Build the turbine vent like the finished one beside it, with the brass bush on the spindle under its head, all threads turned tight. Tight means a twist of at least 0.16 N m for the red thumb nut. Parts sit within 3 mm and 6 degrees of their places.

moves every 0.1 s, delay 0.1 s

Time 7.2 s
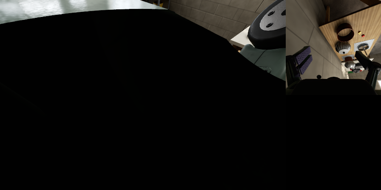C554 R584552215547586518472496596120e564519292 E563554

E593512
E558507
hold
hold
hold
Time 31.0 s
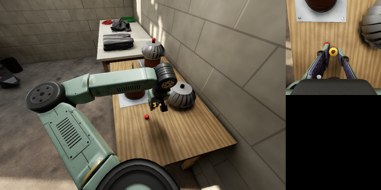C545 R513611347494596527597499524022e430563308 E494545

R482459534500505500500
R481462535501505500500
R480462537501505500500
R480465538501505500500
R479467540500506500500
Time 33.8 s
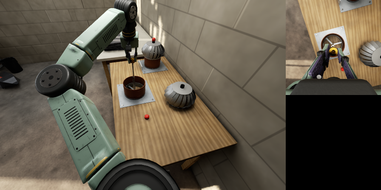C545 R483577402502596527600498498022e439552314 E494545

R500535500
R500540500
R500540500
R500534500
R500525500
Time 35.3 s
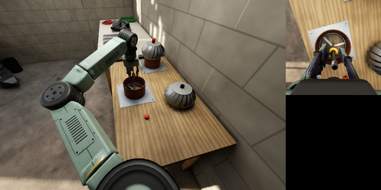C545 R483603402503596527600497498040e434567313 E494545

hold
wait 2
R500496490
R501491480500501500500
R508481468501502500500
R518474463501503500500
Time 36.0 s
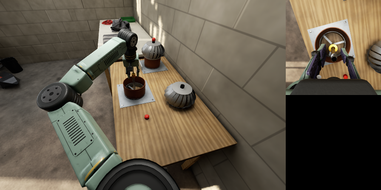C545 R483601399503596527600497498044e432566311 E494545

R534473471501504501500e503487500
R547476482501505500500e515488513
R556486490501506500500
R558495492501506500500
R560502493501506500500
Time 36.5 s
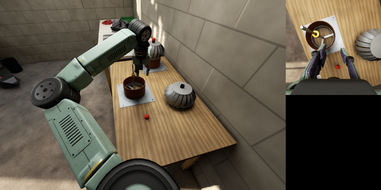C545 R501590386505595529600498490044e434560311 E494545

R560505493501506500500
R559508493501506500500
R560509492502506500500
R559510493502506500500
R559510493502506500500e537503521
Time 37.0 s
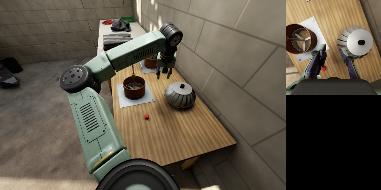C545 R531592382507595531598499480044e450557323 E494545

R555510493501506499500
R548509494501505499500
R536507495501503500500
R522505497501502500500
R510502499
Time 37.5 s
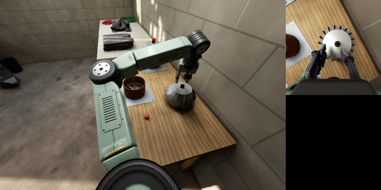C545 R557597379509594532596500472044e468558332 E494545

hold
R500500500
R500500500
R500501500
R501507503
R502516505
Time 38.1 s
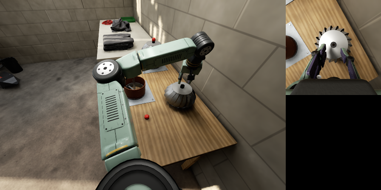C545 R560598379510594532596500471044e469558332 E494545

R503524508
R503527509
R503523507
R502517505
R501508502
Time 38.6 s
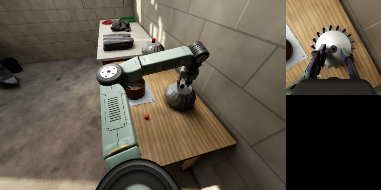C545 R561609382510594532596500471044e470563334 E494545

hold
R500500500
hold
R500500500500500500460
R500500500500500500460
R500500500500500500460
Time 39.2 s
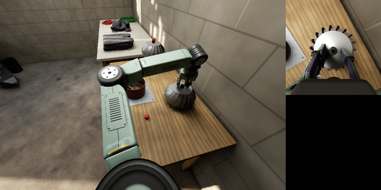C545 R562611383510594532596500471043e471564334 E494545

R500500500500500500461
hold
hold
hold
hold
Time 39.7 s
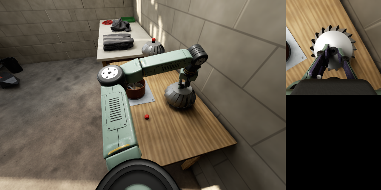C545 R562611383510594532596500471023e471564334 E494545

hold
hold
R499490500
R498478501
R494460502501498500500e500484497
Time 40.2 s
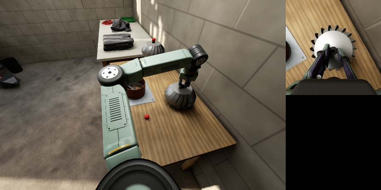C545 R561610383510594532596500470023e471564334 E494545

R490448502501498500500
R487442503500497500500
R484441504500497500500
R483441504501496500500
R481442504501496500500
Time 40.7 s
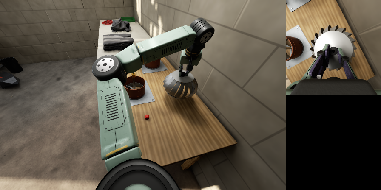C545 R556585384509594532597500474023e471552331 E494545

R478445505501496500500
R474448507501496500500
R467453508500496500500
R461459509500495500500
R454466511501495500500
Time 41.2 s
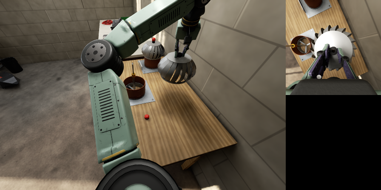C545 R544558387506594533598500481023e469539325 E494545

R450472512501495500500
R447478513500496500500e482496490
R445482513500496500500
R445487513500496501500
R443490513501495501500
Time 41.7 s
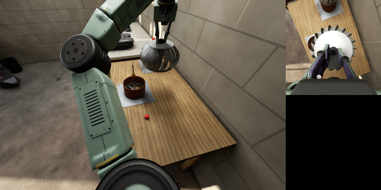C545 R518545393504594533599499488023e461535320 E494545

R443493513501495500500
R444498513500496500500
R451512512500497500500
R460528510500497501500
R475541506
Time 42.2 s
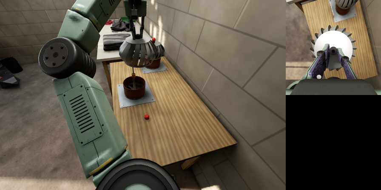C545 R490543400502594534600500495023e451536315 E494545

R489543502500499500500
R498535500500499500500
R500522500
R500509499e497509502
Re499506502
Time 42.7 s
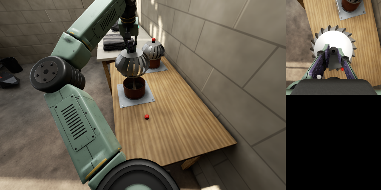C545 R483562402500594534600501498023e441546313 E494545

hold
hold
hold
R500503500
R500507500
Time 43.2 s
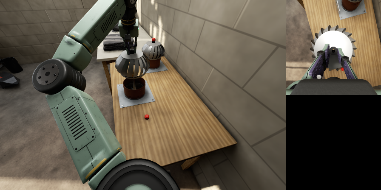C545 R483563402500594534600501498023e441548313 E494545

R500509500
R500508500
R500505500499500500500
hold
hold
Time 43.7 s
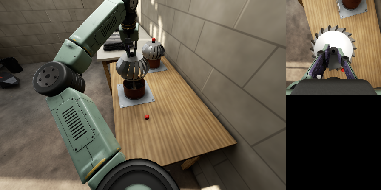C545 R483567402500594533600501498023e440550313 E494545

hold
hold
R500507499
R500517499
R500528500
R500533500
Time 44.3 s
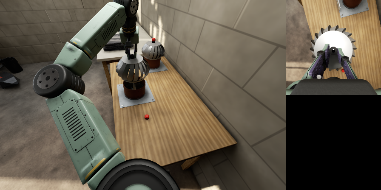C545 R483571402500594533600501498023e439551313 E494545

R500530500
R500523500
R500515499
R500511499
hold
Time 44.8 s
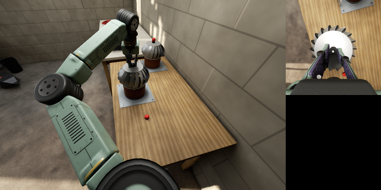C545 R483584402500594533600501498023e435558312 E494545

hold
hold
R500500500500500500524
hold
hold
hold
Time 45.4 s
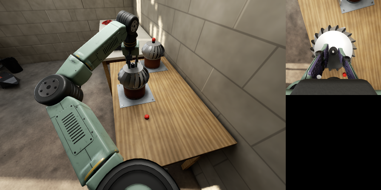C545 R483585402500594533600500498032e435559312 E494545

hold
hold
hold
hold
R501495482500494499500
R503491464500487498500
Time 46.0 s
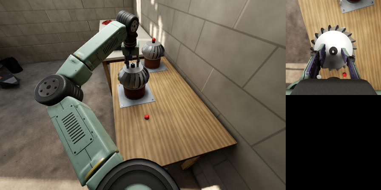C545 R483585401500594533600500499047e435559312 E494545

R506490454500479496500
R510494454499473495500e488480479
R511500462498471495500e494478484
R512504468498470495500e498485491
R511509473498469494500e500492496
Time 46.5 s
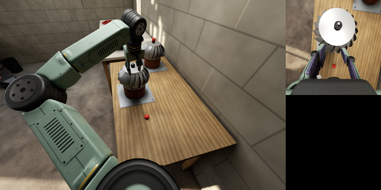C545 R487582381493595532592494539047e429552303 E494545

R511512477498470494500
R510515480498471494500
R510518481498470494500
R509519483499470495500
R508520484499470495500
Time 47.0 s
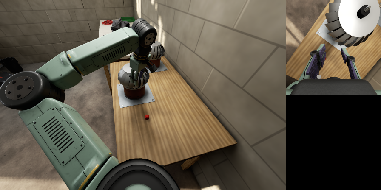C545 R492589370488596524559488580047e429550302 E494545

R508520485499470495500
R507521485498470494500
R507520486499470494500
R507520487499471495500
R507521487499470495500
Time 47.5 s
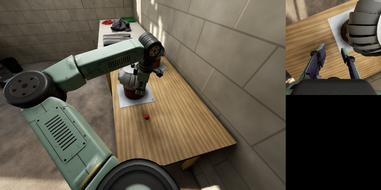C545 R496599362486598515509486599047e430551303 E494545

R507522487499470494500
R506521487499470494500
R506521487499470495500
R507521488499471495500
R507522488499470495500e496511500
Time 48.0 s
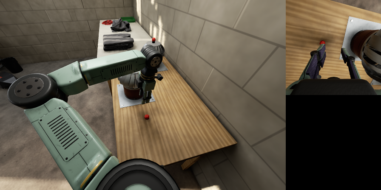C545 R500610355489599507457489590047e429553304 E494545

R506523488499470494500
R506524488499470494500
R507524488499471495500
R507523488499473495500
R505519490499478496500
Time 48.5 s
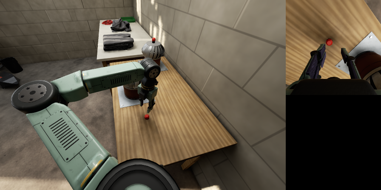C545 R503622349496600501417496556047e427558303 E494545

R504514492499483497500
R502508496
R501503499500497499500
hold
hold
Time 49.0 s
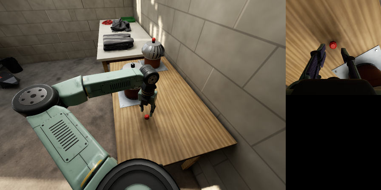C545 R504627346500600500408500538047e426561302 E494545

R500507500500501500500
R500516500500503500500
R500526500500504500500
R501529500500504500500
R501525500500503500500
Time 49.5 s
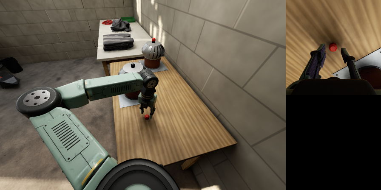C545 R505635347500600500409500542047e426564303 E494545

R500517500500503500500
R500509500
hold
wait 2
R500499500500500500460
R500500500500500500460
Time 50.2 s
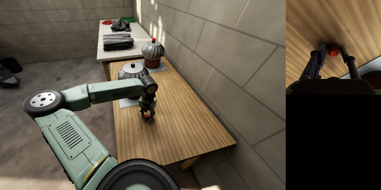C545 R505641346500600500410500545047e426568304 E494545

R500500500500500500460
R500500500500500500460
hold
hold
hold
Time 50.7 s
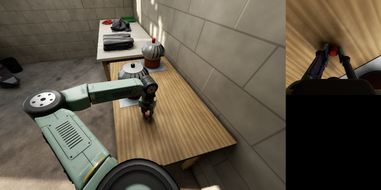C545 R505641346500600500410500545027e426568304 E494545

hold
hold
hold
R499491501500498500500
R499480503500495500500
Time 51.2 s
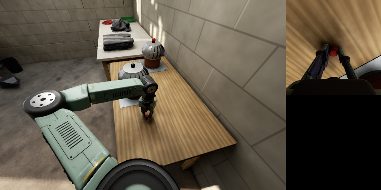C545 R505641346500600500410500545027e426568304 E494545

R497467507500489500500
R496460511500484500500e502483498
R495459514500481500500
R495462514500480500500
R495466514500481500500
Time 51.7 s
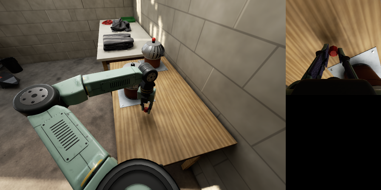C545 R503625351500600500403500525027e426560303 E494545

R495468514500481500500
R495469514500481500500
R495470514500480501500
R495471514500481501500
R495471515500481500500
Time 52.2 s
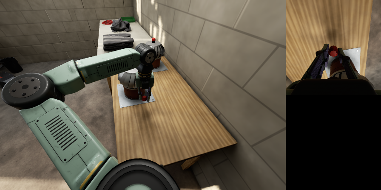C545 R501608358500600500400500491027e429551302 E494545

R494473514500481500500
R494474514500481500500
R494473515500480500500
R494474515500480500500
R494475517501480500500e509488503
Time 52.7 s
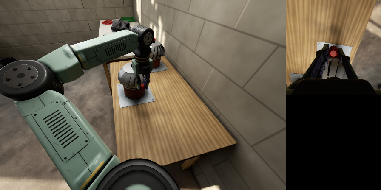C545 R498594365500600500409500458027e433542303 E494545

R494477517501481500500e508496507
R493478518500481500500e508502510
R493479519500481500500e510499510
R493480520500481501500e512493507
R492482520500481501500
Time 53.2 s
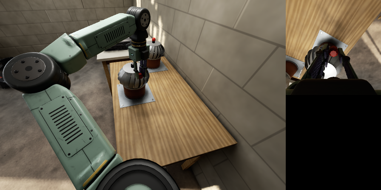C545 R494582374501600500429500429027e438540306 E494545

R491484522500480500500
R491487524501480500500
R490491527501481501500
R490494528501481501500
R489498530500481500500
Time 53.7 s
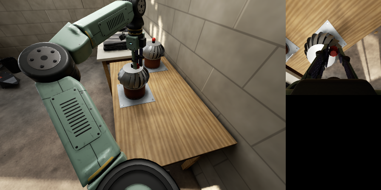C545 R490575386500600500457500410027e446536310 E494545

R489501530500481500500
R489503529501482500500
R491504525501484501500
R493504518501488501500
R496504511501493500500
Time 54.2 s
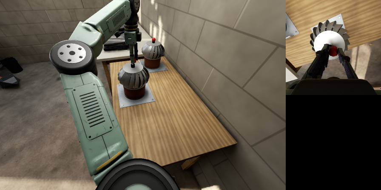C545 R484575400500600499488499401027e455538318 E494545

R498503505501497500500
hold
hold
hold
R500504500
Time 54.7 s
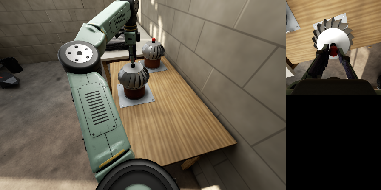C545 R484576403500600500495500400027e457539320 E494545

R500508500
R499511500
R500510500
R500507500
hold
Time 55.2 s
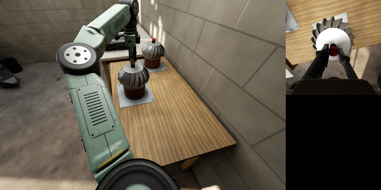C545 R483579403500600501495501400027e456540320 E494545

hold
R501502500499523500500
R501502500500546500500
R501502500500559500500
R501501500499559500500
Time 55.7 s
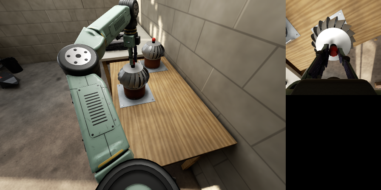C545 R483580403500600500465500406027e455541320 E494545

R501501500500561500500
R501501500500560500500
R501501500500561500500
R501501499500561500500
R501501499500561500500
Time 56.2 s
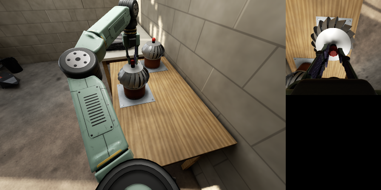C545 R483580403500600500402500481027e455544321 E494545

R501501500500560501500
R501501500500560501500
R501501500500560500500
R500501500500561500500
R500501500500560501500
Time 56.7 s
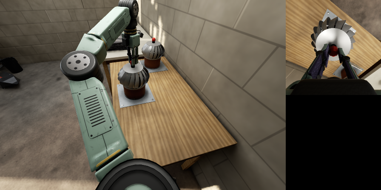C545 R483580403500600500435500576027e455546322 E494545

R500501500500559501500
R501501500500561500500
R501501500500560500500
R500501500500560500500
R500501500500560500500
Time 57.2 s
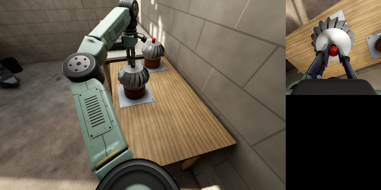C545 R483580403500600500533500594027e455548323 E494545

R500501500500559500500
R501501500500560500500
R501501500500556500500
R501501500500537500500
R500501500500515500500
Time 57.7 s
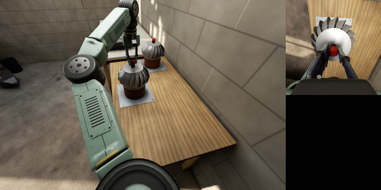C545 R483580403500600500598500519027e455549323 E494545

hold
hold
R501501500500497500511
R501501500500492500500
R501501500500473500500
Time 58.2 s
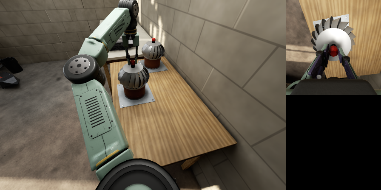C545 R483580403500600500600500507028e454549323 E494545

R500499500500453500500
R499499500500442500500
R500499500500441500500
R500500500500440500500
R500500500500440500500
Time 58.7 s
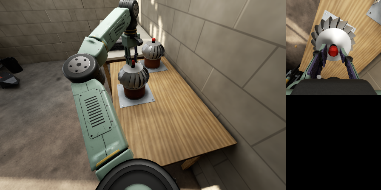C545 R483580403500600500568500573038e454548323 E494545

R499500500500441500500
R500500500500441500500
R500500500500440500500
R500500500500441500500
R500500500501441500500
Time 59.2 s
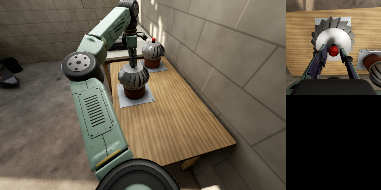C545 R483580403500600500470500595038e455546322 E494545

R500500500501441500500e499499500
R500500500500441500500
R500500500500441500500
R500500500500440500500
R500500500500441500500
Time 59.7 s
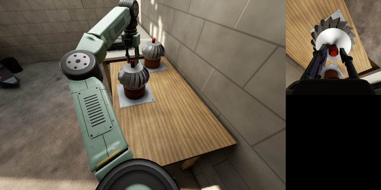C545 R483580403500600500402500522038e455545322 E494545

R500500500500440500500
R500500500500441500500
R500500500500440500500
R500500500500440500500
R500500500501440500500
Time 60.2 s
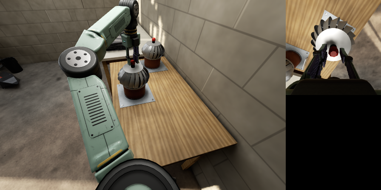C545 R483580403500600500431500427038e455542321 E494545

R500500500501440500500
R500500500500440500500
R500500500500440499500
R500500500500440499500
R500500500500445500500
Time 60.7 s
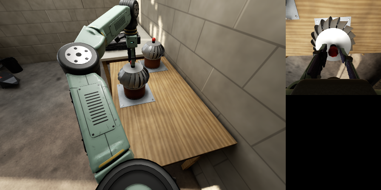C545 R483580403500600500530500405038e456539320 E494545

R500499500500463500500
hold
R499500500500498500500
hold
R500501500500501500462
